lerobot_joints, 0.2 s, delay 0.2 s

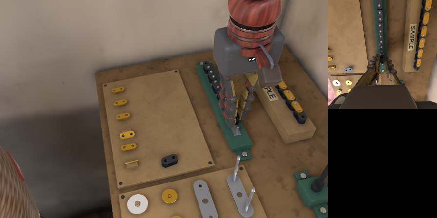R joints 18 30 32 89 1 28 -83, 571 -177 818, 0 0 -100, 90 -44 0, 14. Torso joints 246. Base. Camera 249 -407 1281, 37 53 -76, 78 -62 -6
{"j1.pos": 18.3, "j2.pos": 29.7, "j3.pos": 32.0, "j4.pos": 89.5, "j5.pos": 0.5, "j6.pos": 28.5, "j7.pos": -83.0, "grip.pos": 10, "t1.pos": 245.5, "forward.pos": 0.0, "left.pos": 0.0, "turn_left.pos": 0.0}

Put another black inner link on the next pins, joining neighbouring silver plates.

{"j1.pos": 18.3, "j2.pos": 31.0, "j3.pos": 32.3, "j4.pos": 88.6, "j5.pos": 0.5, "j6.pos": 27.8, "j7.pos": -83.0, "grip.pos": 18, "t1.pos": 245.5, "forward.pos": 0.0, "left.pos": 0.0, "turn_left.pos": 0.0}
